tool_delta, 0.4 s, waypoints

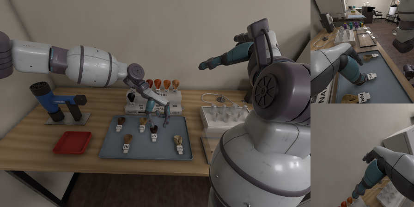R 195 140 402, -37 39 84, 80 -33 50, 119, tips 21 -14 152, 30 130 154, 6 130 155. L 15 481 441, -1 86 -50, -100 -2 -3, 21, tips 21 -29 153, 23 -87 155, 9 -54 93. Camera 541, 0 63 77, 100 0 0

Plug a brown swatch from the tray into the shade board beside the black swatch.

R500500500500500500500t500500500 L511534518501504498499t499501499i500501500m500500500
